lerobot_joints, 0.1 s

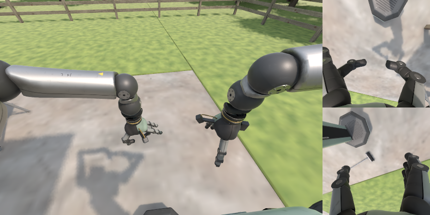R joints -40 128 53 144 -69 21 -169, 351 -236 1182, -1 1 -100, 97 -26 -1, 126, tips 0 -75 145, 23 74 147, 0 74 147, -23 74 147. L joints 102 22 -105 112 -75 6 113, 451 63 1083, 0 -1 -100, -39 92 -1, 41, tips 0 30 129, 23 -103 129, 0 -29 130, -23 -103 129. Torso joints 887. Base. Head -6 46. Camera 137 -9 1615, 69 -7 -72, -10 -99 0
{"right_j1.pos": -39.8, "right_j2.pos": 128.5, "right_j3.pos": 52.8, "right_j4.pos": 143.7, "right_j5.pos": -68.9, "right_j6.pos": 21.0, "right_j7.pos": -168.6, "right_grip.pos": 100, "right_thumb_x.pos": 0.0, "right_thumb_y.pos": -75.3, "right_thumb_z.pos": 145.1, "right_index_x.pos": 23.0, "right_index_y.pos": 73.6, "right_index_z.pos": 146.7, "right_middle_x.pos": 0.0, "right_middle_y.pos": 73.6, "right_middle_z.pos": 146.7, "right_ring_x.pos": -23.0, "right_ring_y.pos": 73.6, "right_ring_z.pos": 146.7, "left_j1.pos": 101.5, "left_j2.pos": 22.1, "left_j3.pos": -105.3, "left_j4.pos": 112.4, "left_j5.pos": -75.4, "left_j6.pos": 5.5, "left_j7.pos": 112.8, "left_grip.pos": 33, "left_thumb_x.pos": 0.0, "left_thumb_y.pos": 30.0, "left_thumb_z.pos": 128.6, "left_index_x.pos": 23.0, "left_index_y.pos": -102.6, "left_index_z.pos": 129.1, "left_middle_x.pos": 0.0, "left_middle_y.pos": -28.8, "left_middle_z.pos": 130.3, "left_ring_x.pos": -23.0, "left_ring_y.pos": -102.9, "left_ring_z.pos": 128.8, "t1.pos": 886.7, "forward.pos": 0.0, "left.pos": 0.0, "turn_left.pos": 0.0, "pan.pos": -5.8, "tilt.pos": 45.7}

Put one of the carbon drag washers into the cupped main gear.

{"right_j1.pos": -39.8, "right_j2.pos": 128.5, "right_j3.pos": 52.9, "right_j4.pos": 143.8, "right_j5.pos": -68.9, "right_j6.pos": 21.0, "right_j7.pos": -168.5, "right_grip.pos": 100, "right_thumb_x.pos": 0.0, "right_thumb_y.pos": -75.3, "right_thumb_z.pos": 145.1, "right_index_x.pos": 23.0, "right_index_y.pos": 73.6, "right_index_z.pos": 146.8, "right_middle_x.pos": 0.0, "right_middle_y.pos": 73.6, "right_middle_z.pos": 146.8, "right_ring_x.pos": -23.0, "right_ring_y.pos": 73.6, "right_ring_z.pos": 146.8, "left_j1.pos": 101.5, "left_j2.pos": 22.2, "left_j3.pos": -105.3, "left_j4.pos": 112.6, "left_j5.pos": -75.4, "left_j6.pos": 5.5, "left_j7.pos": 112.9, "left_grip.pos": 33, "left_thumb_x.pos": 0.0, "left_thumb_y.pos": 29.8, "left_thumb_z.pos": 128.5, "left_index_x.pos": 23.0, "left_index_y.pos": -102.7, "left_index_z.pos": 129.0, "left_middle_x.pos": 0.0, "left_middle_y.pos": -28.6, "left_middle_z.pos": 131.1, "left_ring_x.pos": -23.0, "left_ring_y.pos": -102.1, "left_ring_z.pos": 128.9, "t1.pos": 886.7, "forward.pos": 43.1, "left.pos": 1.0, "turn_left.pos": 0.0, "pan.pos": -5.8, "tilt.pos": 45.7}
